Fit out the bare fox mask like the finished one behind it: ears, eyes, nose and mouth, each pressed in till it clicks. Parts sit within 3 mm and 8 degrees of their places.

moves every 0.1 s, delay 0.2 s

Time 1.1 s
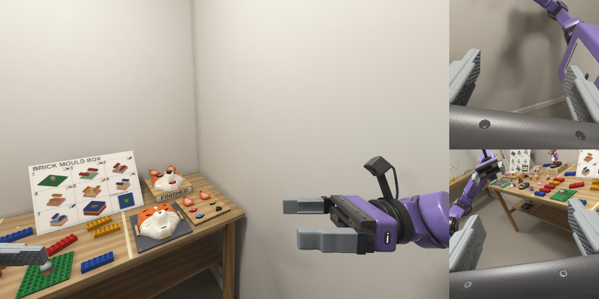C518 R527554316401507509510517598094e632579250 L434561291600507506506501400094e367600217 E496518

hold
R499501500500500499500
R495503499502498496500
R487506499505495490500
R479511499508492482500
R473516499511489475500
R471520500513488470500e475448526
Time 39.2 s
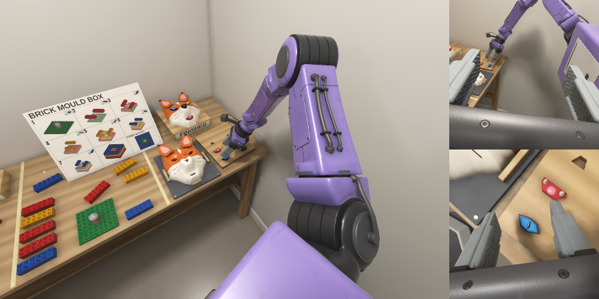C548 R500658389449586506513500599057e538541339 L407549235571507570570501428094e405588136 E455548

hold
R500504500500500500492
R500510500
R500517500500500500485
R500521501
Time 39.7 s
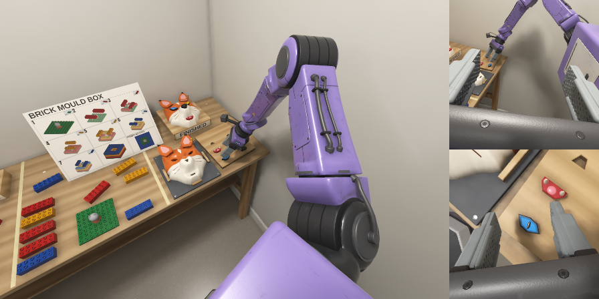C548 R500658389449586506513500599049e538541339 L407549235571507570570501428094e405588136 E455548

R501522500
R501519500
R501515500
R500512500
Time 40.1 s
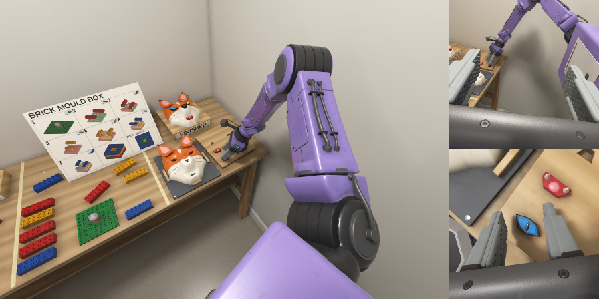C548 R500665389449586506513500599042e539546342 L407549235571507570570501428094e405588136 E455548

R500509500501500500497
R500505500
hold
hold
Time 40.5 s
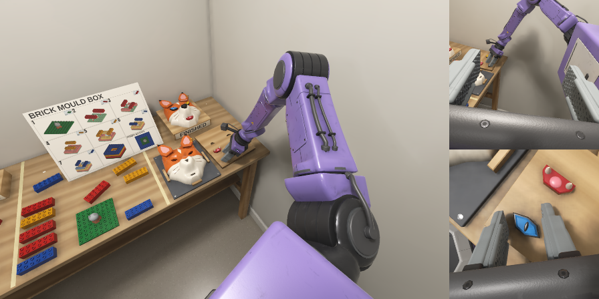C548 R500669389449586507513500599039e539550343 L407549235571507570570501428094e405588136 E455548

hold
R500500500500500500461
hold
hold
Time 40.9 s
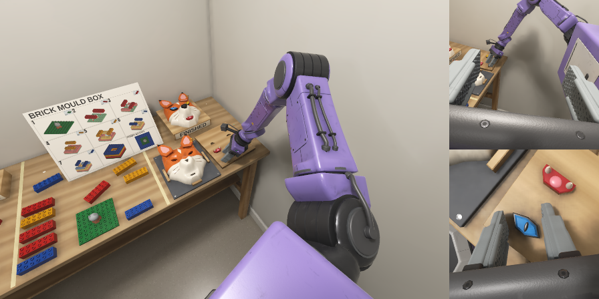C548 R500669389449586507513499599026e540550343 L407549235571507570570501428094e405588136 E455548

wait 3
R500494500e496495498
R499486500
R493474502500503500500
R485466505500506500500
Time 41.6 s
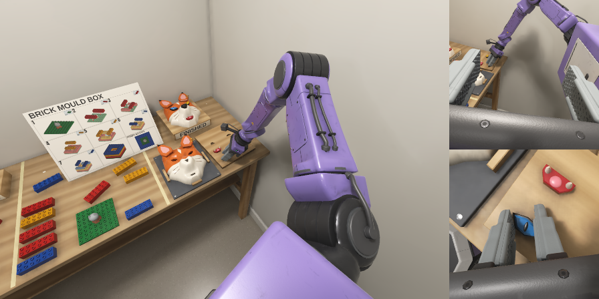C548 R500668389449586507513499599025e539550343 L407549235571507570570501428094e405588136 E455548

R470464510500509500500
R455466514500511500500
R443471516500511500500
R436475514500511501500
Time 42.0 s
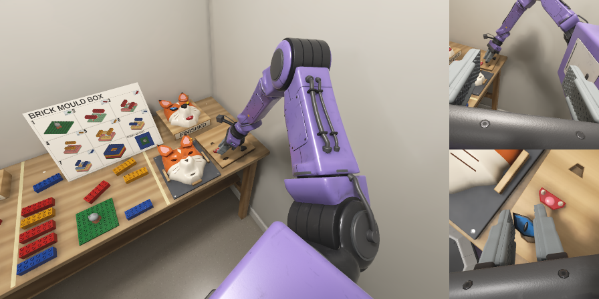C548 R494658391450586510520500598025e536543340 L407549236571507570570501428094e405588136 E455548

R434480506500511501500
R434484496500511501500
R435487483500511500500
R438491473500511500500
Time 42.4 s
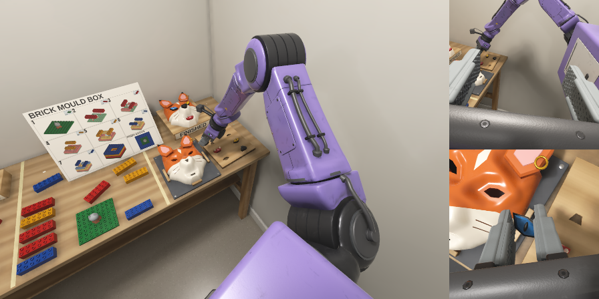C549 R474650395451586517532500595025e522539336 L407549235571507570570501428094e405588135 E455548

R443495466500511500500e460492472
R450499465500512500500
R462503471500511500500
R474506478500510500500
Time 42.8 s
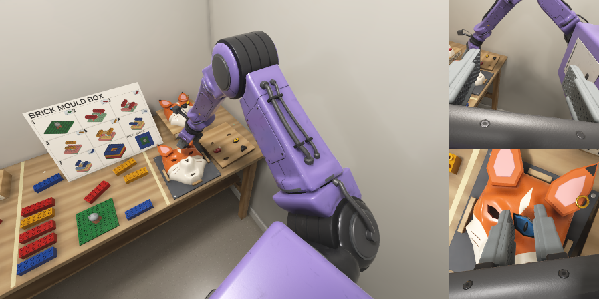C548 R454647387454586523544500590025e509537328 L407549236571507570570501428094e405588136 E455548

R486505488
hold
hold
hold
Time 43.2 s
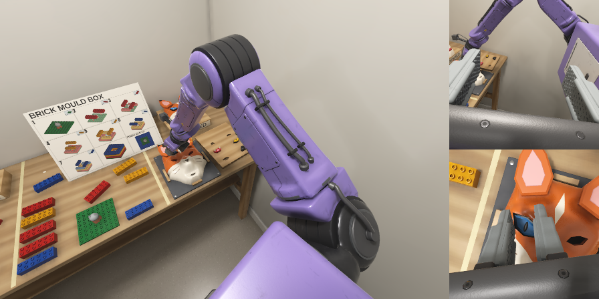C548 R445649380456586527553500585025e500537322 L407549236571507570570501428094e405588136 E455548

hold
R500507500
R500515500500501500500
R499520500
R499519501500501501500
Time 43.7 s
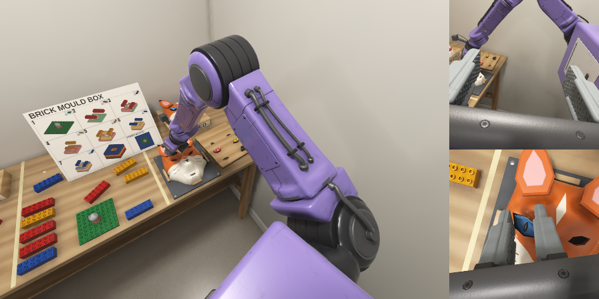C548 R445649380456586528553500585025e500537322 L407549236571507570570501428094e405588136 E455548

R500516501
R501512500
R501510500
R500509500
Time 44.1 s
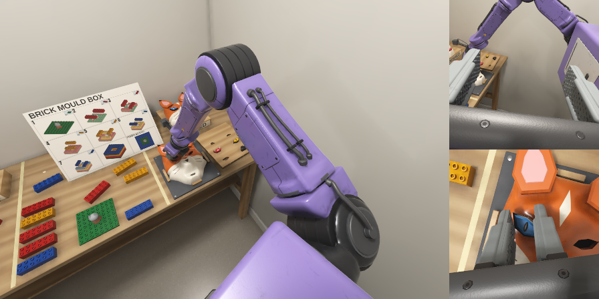C549 R445655380456586528554500584025e502541327 L407549235571507570570501428094e405588135 E455548

R500511500
R500515500
R500514501
R500516501
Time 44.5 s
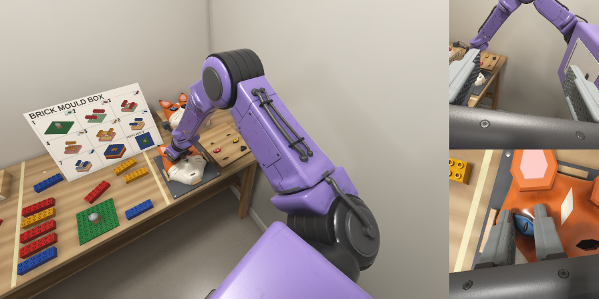C548 R445659380456585528554500584025e504544331 L407549236571507570570501428094e405588136 E455548

R500517501
R500516501
R500511500
R500505500
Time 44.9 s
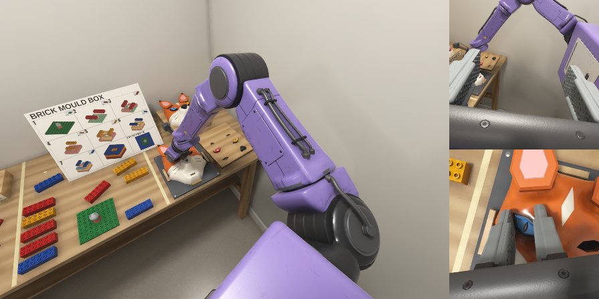C548 R444659382455585529554500584025e506546334 L407549236571507570570502428094e404589137 E455548

R500502500
R500498500
R500496500
R500495500
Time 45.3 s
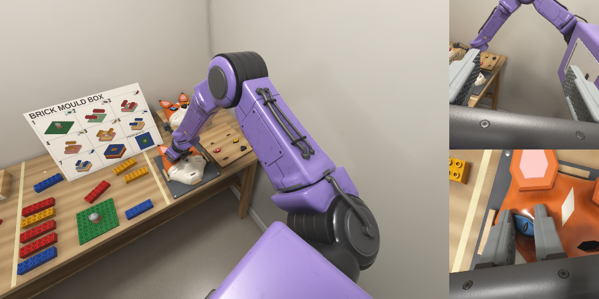C548 R445659380456585528554500584024e506545332 L407549236571507570570501428094e405588136 E455548

R500495500
hold
hold
hold
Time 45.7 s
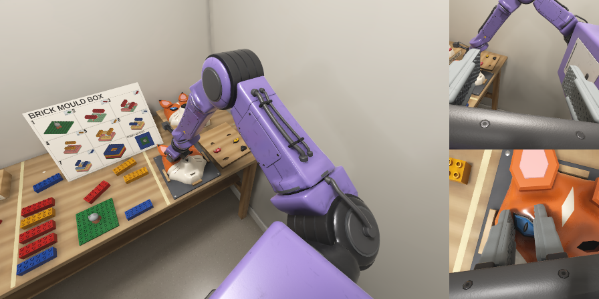C549 R445658380456586528554500584024e504544329 L407549235571507570570501428094e405588135 E455548

hold
R500501500
R500502500
R500503500
R500501500500500500510
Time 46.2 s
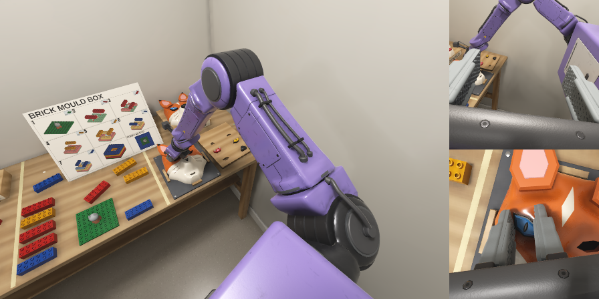C549 R445658380456586528554500584024e504544329 L407549235571507570570501428094e405588135 E455548

hold
hold
hold
hold
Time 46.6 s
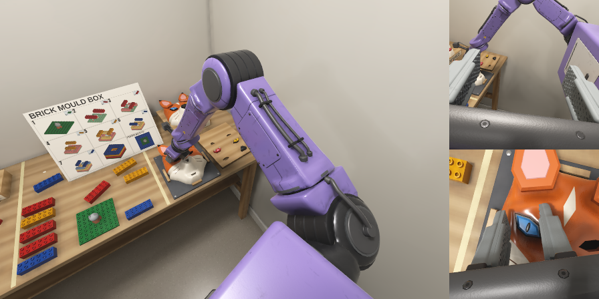C548 R445659380456585528554500584034e504544330 L407549236571507570570501428094e405588136 E455548

hold
hold
R500493500
R501484501500501500500
R503477503501507501500
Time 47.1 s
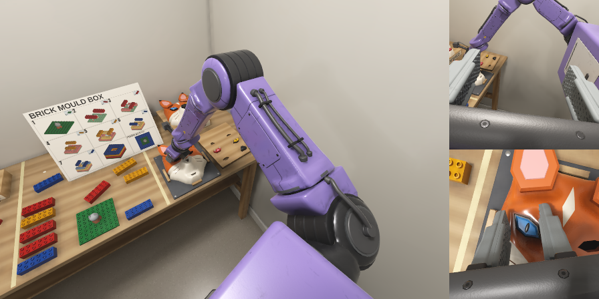C548 R445659380456586528554500584034e504544330 L407549236571507570570501428094e405588136 E455548

R508477505502513502504
R513482508503519503500
R517486511503522504504e559503533
R522489515504523504500
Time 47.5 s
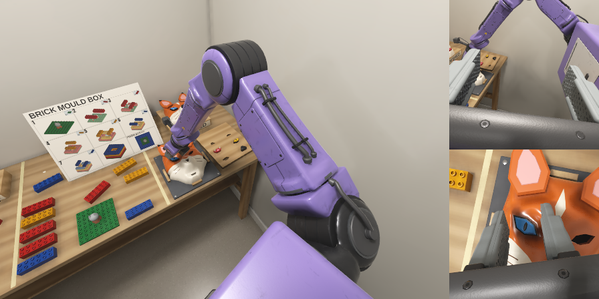C548 R446652382458584533561500579038e504540327 L407549236571507570570501428094e405588136 E455548

R525490518504523504503
R529493519505524504500
R532495520505524503503
R536498521505524503500
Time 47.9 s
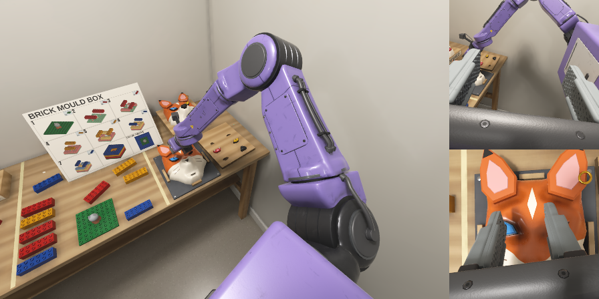C549 R453649386464581546579500561045e521540336 L407549235571507570570501428094e405588135 E455548

R540499523505523503500
R543502524505523502500
R545502525506524502500e509503503
R545503525506524501500
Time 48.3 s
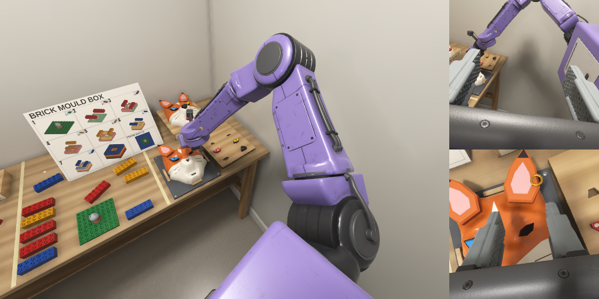C548 R465648393476577559593500538048e528542339 L407549235571507570570501428094e405588136 E455548

R545504524506524501500
R545505524505523500500
R547506524505524500500
R547506524506524500500
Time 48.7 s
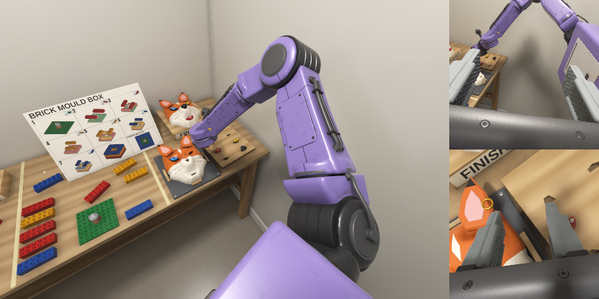C548 R480649401492573568599500511048e531543340 L407549236571507570570501428094e405588136 E455548

R546507523506524499500
R544507522506523499500e494511504
R542508520505523498500
R540507518505524498500
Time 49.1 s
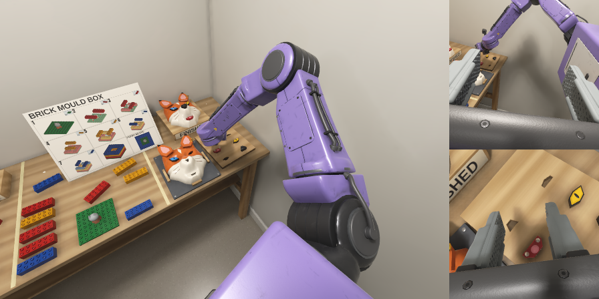C548 R495651409511569572599500484048e532546341 L407549235571507570570501428094e405588136 E455548

R537507517505524498500
R533507514505524498500
R528507511505523497500
R524507508505523497500
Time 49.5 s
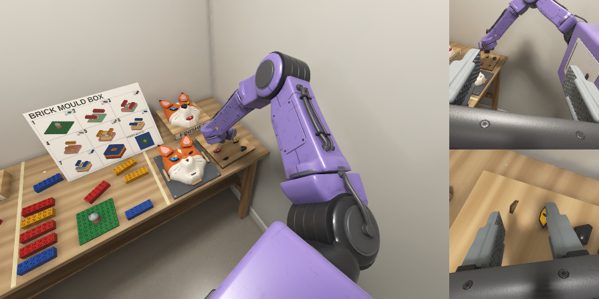C548 R508654415532564570591500459048e530551343 L407549235571507570570501428094e405588136 E455548

R519507506504522497500
R514507504504518498500
R509506502503513498500
R506504501502508499500
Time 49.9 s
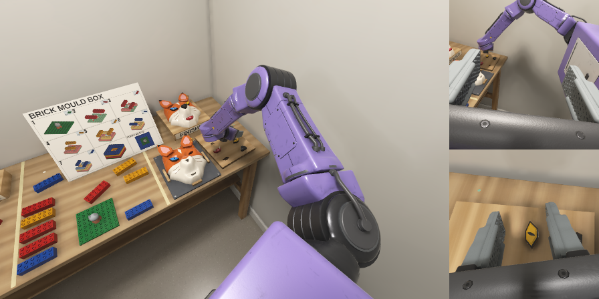C548 R516656418551559562577500437048e525558344 L407549235571507570570501429094e405588136 E455548

hold
hold
hold
hold
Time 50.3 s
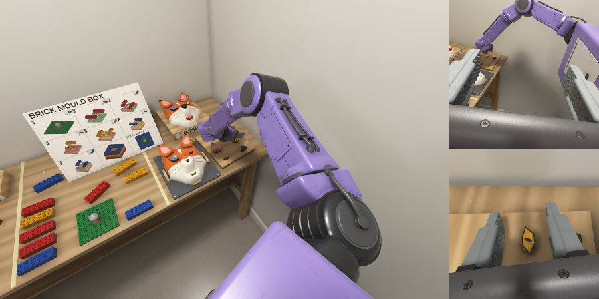C548 R518657418557557559571501430048e523562344 L407549235571507570570501428094e405588136 E455548

R499506500499500500495
R498513501499499499488
R498520501
R499523501
R500521501
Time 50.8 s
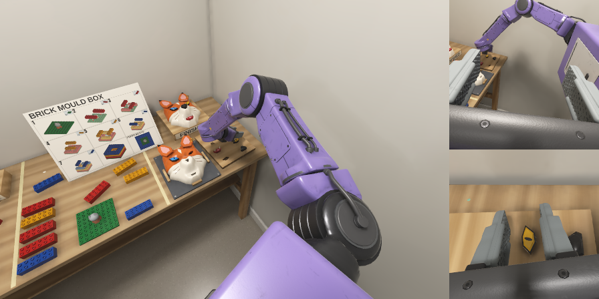C548 R518659418557558558571500430036e522564345 L407549236571507570570501428094e405588136 E455548

R500517500
R500513500
R500510500500500501497
R500507500
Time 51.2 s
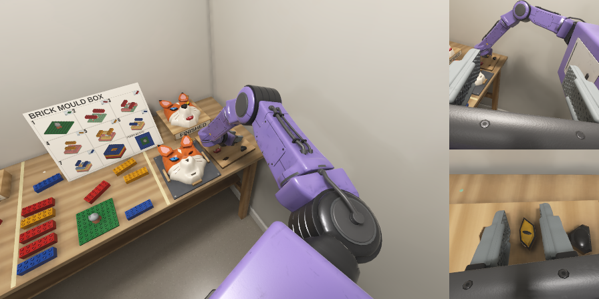C548 R518666418558557558572499430036e520570345 L407549235571507570570501428094e405588135 E455548

hold
R500501500
hold
R500500499500500500467
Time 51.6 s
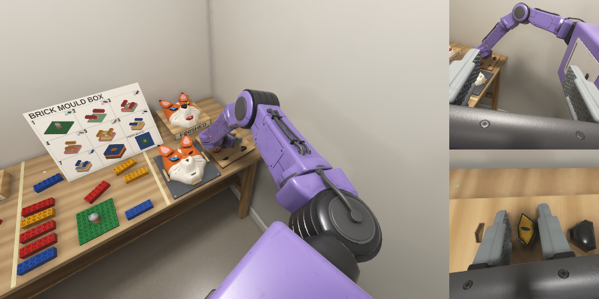C548 R518668419557558558572500430033e520572345 L407549235571507570570501428094e405588136 E455548

R500500500
hold
hold
hold
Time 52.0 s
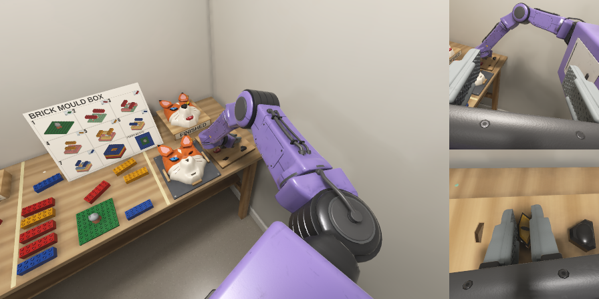C548 R518668418557558558572500430018e520572345 L407549235571507570570501428094e405588136 E455548

hold
R500494500
R499487499
R495475498500499500500
R489467494500498500500
R475463487500496500500e493467493
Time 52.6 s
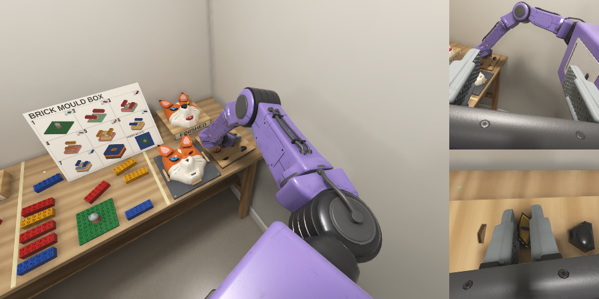C549 R517666418557558559572500430018e520571345 L407549235571507570570501428094e405588135 E455548

R461465479500496499500
R450470473500496499500
R444475471500496499500
R442480470500496500500
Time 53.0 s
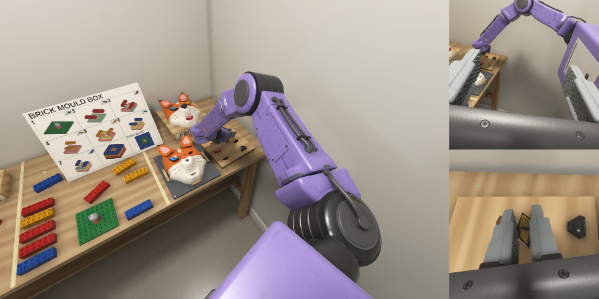C548 R508655414554558561575500433018e519560343 L407549236571507570570501428094e405588136 E455548

R441484469500496500500
R440488468500496500500
R440491468500496500500
R442495469500495500500
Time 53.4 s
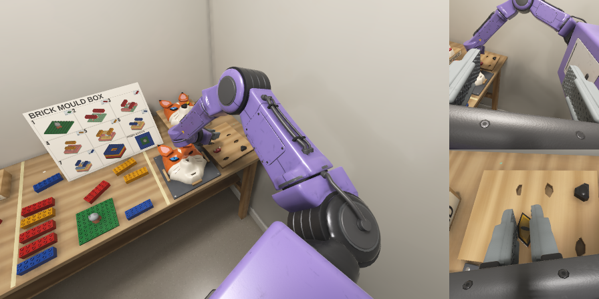C548 R489648404552557563578500437018e510555338 L407549236571507570570501428094e405588136 E455548

R446499471500495500500
R458503477500495500500
R470506484500496500500
R483506491
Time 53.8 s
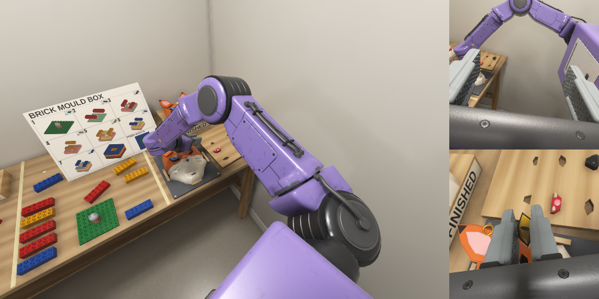C548 R471646394549557566581499441018e500557333 L407549236571507570570501428094e405588136 E455548

hold
hold
hold
hold
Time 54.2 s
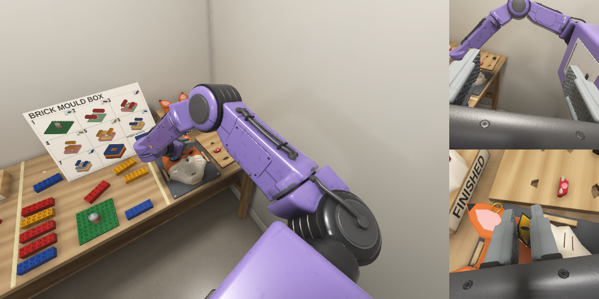C548 R465648391547557567582499443018e495559330 L407549235571507570570501428094e405588136 E455548

R501507500500499501500
R501513500
R502518500
R501518501500499500500
R500516501
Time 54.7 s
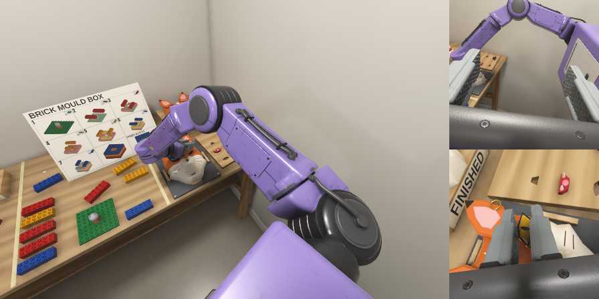C548 R465650391546558568583500444018e495560330 L407549236571507570570501428094e405588136 E455548

R500512500
R500509500
R500508500
R500508500
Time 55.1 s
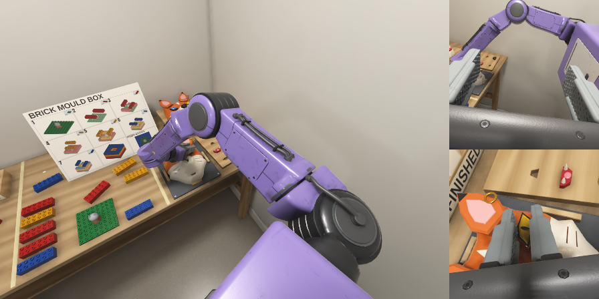C548 R465655391545557568583500445018e495564331 L407549235571507570570501428094e405588136 E455548

R500509500
R500513500
R500517500
R500514502
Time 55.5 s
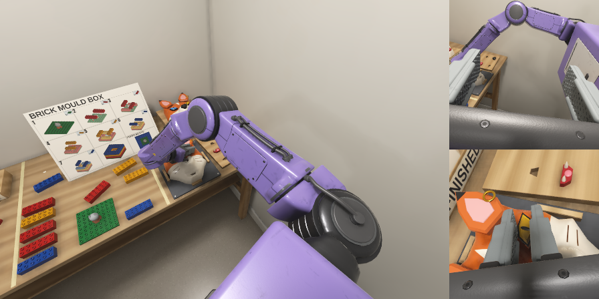C548 R464657392545557569583501444018e494566331 L407549236571507570570501428094e404588137 E455548

R500517501
R500518501
R500517501e498506499
R500511501
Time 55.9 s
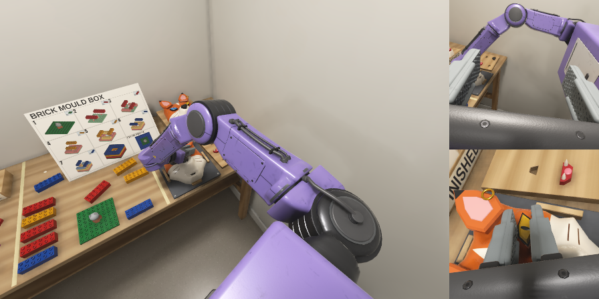C548 R464658393546556569583501444018e493569332 L407549236571507570570502428094e404589137 E455548

R500506501
R500503501
R500499501
R500497501
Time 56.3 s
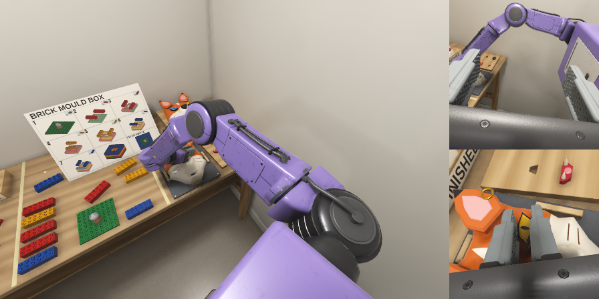C548 R464658392546556569583500444018e492568331 L407549236571507570570501428094e405589137 E455548

R500496501
hold
hold
hold
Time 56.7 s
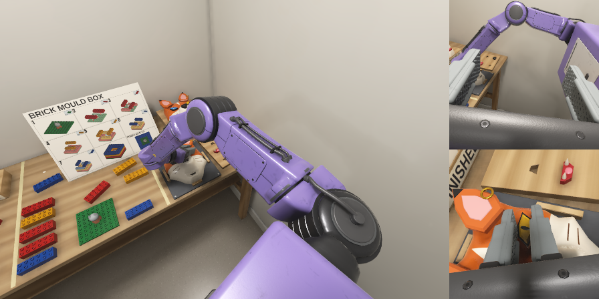C549 R465658391546557568583499445018e494566330 L407549235571507570570501428094e405588135 E455548

hold
R500499500
hold
R500500500
R500502500
R500503500
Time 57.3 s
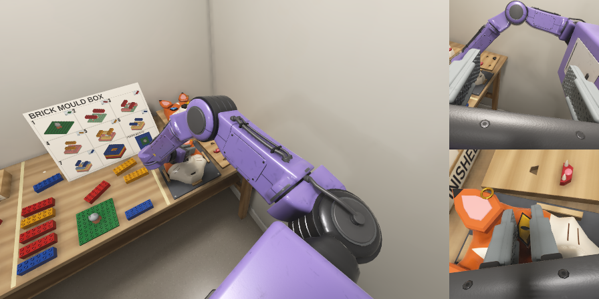C549 R465657391546557568583500445018e494566330 L407549235571507570570501428094e405588135 E455548

hold
R500501499500500500510
hold
R500500500
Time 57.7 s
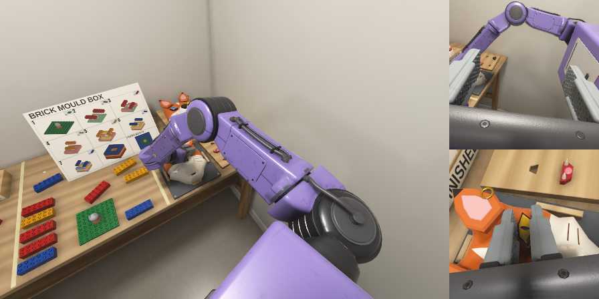C548 R465658391546557568583500445018e494567330 L407549235571507570570501428094e405588136 E455548

hold
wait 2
R500492500
R502484500500501501509
R511475502499504501500
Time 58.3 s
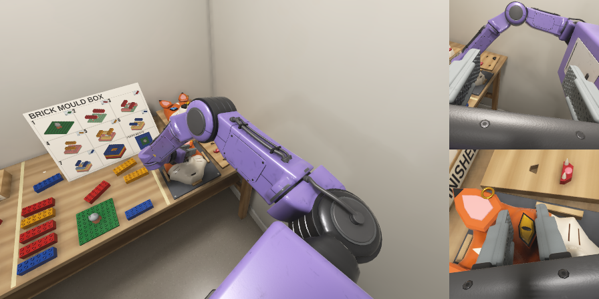C548 R465658391546557568583500445028e494567330 L407549235571507570570501428094e405588136 E455548

R524471505497507502516
R541477509496509502500
R554486513496510503505
R562496515497509503500
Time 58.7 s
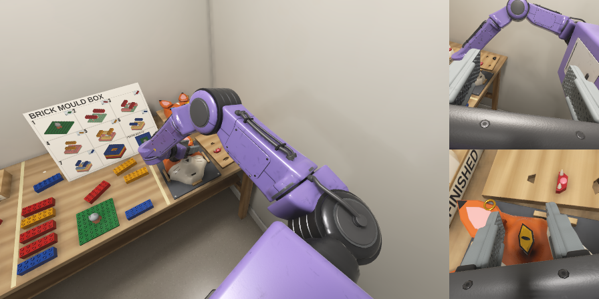C548 R468652392547559566581500442049e497561331 L407549236571507570570501428094e405588136 E455548

R565501516497509503500
R566506516497508503500
R565508516497509502500e539493513
R565510516497508502500
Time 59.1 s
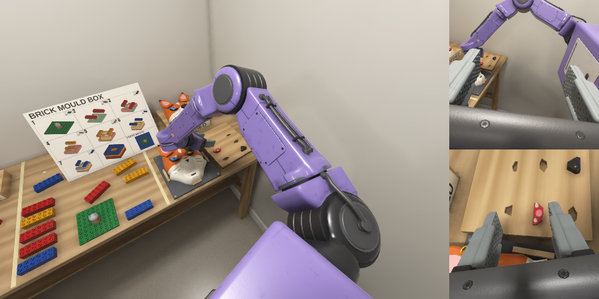C548 R486648396551563558575500434054e509553337 L407549235571507570570501428094e405588136 E455548

R564512516497509502500
R561514514497509503500
R555515513497509504500
R543515509497509504500
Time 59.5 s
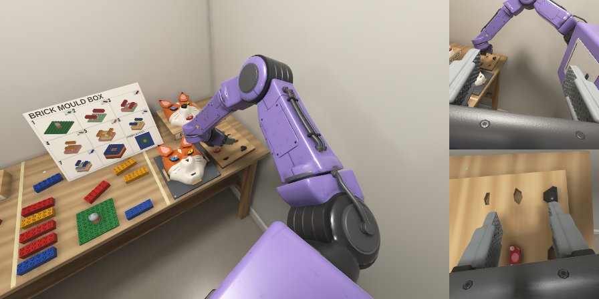C548 R508651402555566551568500427054e523552342 L407549235571507570570501428094e405588136 E455548

R530514506498508503500
R516509503
hold
R502501500
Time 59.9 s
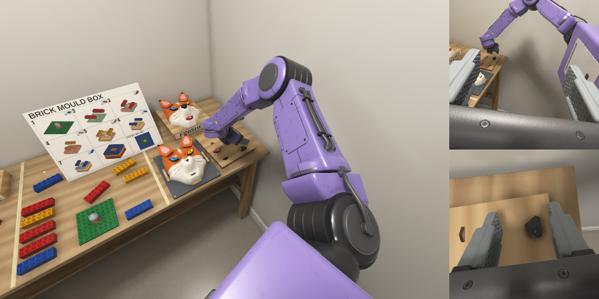C548 R523656405557570543561500420054e532554344 L407549235571507570570501428094e405588136 E455548

hold
hold
hold
R500507500500500500494
